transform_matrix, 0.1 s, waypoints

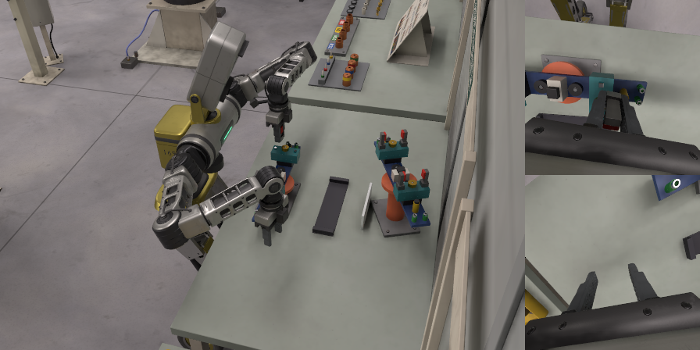R 370 -340 1022, 0 0 -100, 23 97 0, 50. L 257 115 1028, 0 0 -100, 13 99 0, 21. Base. Camera 743 -1414 2206, -26 72 -64, 95 30 -5
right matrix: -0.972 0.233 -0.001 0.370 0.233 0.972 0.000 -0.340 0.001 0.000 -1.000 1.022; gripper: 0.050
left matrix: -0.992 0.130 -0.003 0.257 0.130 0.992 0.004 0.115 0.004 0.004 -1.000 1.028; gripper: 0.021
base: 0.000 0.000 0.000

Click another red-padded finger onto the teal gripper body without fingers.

right matrix: -0.973 0.232 -0.010 0.370 0.232 0.973 -0.003 -0.340 0.009 -0.005 -1.000 1.022
left matrix: -1.000 -0.001 -0.003 0.247 -0.001 1.000 0.004 0.095 0.003 0.004 -1.000 1.027; gripper: 0.000
